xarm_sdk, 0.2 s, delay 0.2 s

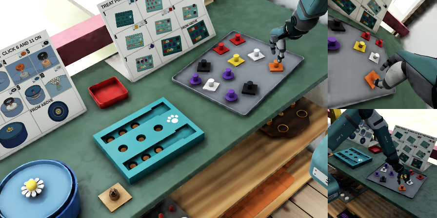R 580 -176 883, 1 3 -100, 92 -39 -1, 19, tips 15 23 125, 16 71 125, 6 44 74. Camera -222 764 1785, 63 -36 -68, -57 -82 -9
arm.set_servo_cartesian([580.0, -175.6, 882.5, -179.6, -1.9, 67.0])
arm.set_gripper_position(173)
arm.move_thumb(15.0, 22.9, 124.5)
arm.move_index(15.5, 70.9, 125.2)
arm.move_middle(6.3, 43.8, 74.3)

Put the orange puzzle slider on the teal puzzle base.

arm.set_servo_cartesian([579.2, -180.0, 880.1, -179.7, -2.1, 66.7])
arm.set_gripper_position(169)
arm.move_thumb(15.2, 23.3, 124.5)
arm.move_index(15.4, 71.0, 125.2)
arm.move_middle(6.3, 43.8, 74.4)
